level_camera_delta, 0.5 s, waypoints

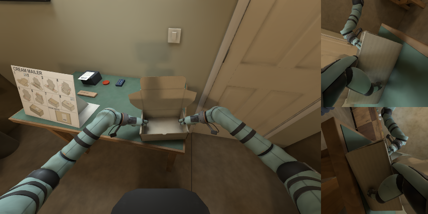R 134 529 350, -25 88 40, -97 -21 -13, 5, tips 10 32 103, 18 49 105, 4 50 104. L -105 530 342, 22 89 41, -98 21 7, 7, tips 11 -32 103, 18 -51 104, 3 -51 104. Base. Head 0 40. Camera 555, 0 74 67, 100 0 0

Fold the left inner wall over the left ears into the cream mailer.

R501509502501499501495t504508498i500494498m500498499 L500499502499499501493t502495499i500504499m500500500 B500499500
